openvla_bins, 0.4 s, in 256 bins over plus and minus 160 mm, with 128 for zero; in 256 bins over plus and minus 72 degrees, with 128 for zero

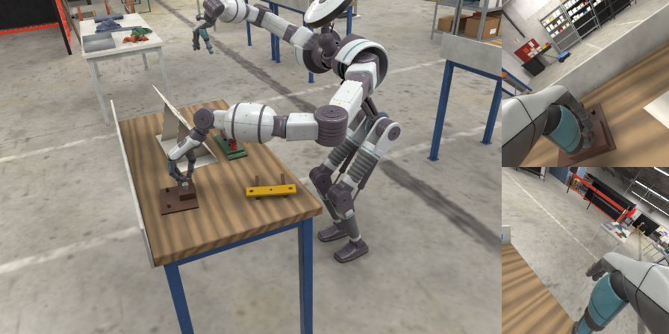R -255 -635 2164, 8 86 51, -64 -35 69, 119, tips 21 -14 152, 30 130 154, 6 130 155. L -258 32 1568, 8 86 51, 93 -25 28, 8, tips 21 -41 153, 34 -69 155, 9 -71 155. Base. Camera 894, -8 -85 -52

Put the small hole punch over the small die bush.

128 128 128 128 128 128 255 128 128 128 128 128 128 128 128 128 126 117 121 128 128 128 0 128 128 128 128 129 128 128 129 127 128 128 128
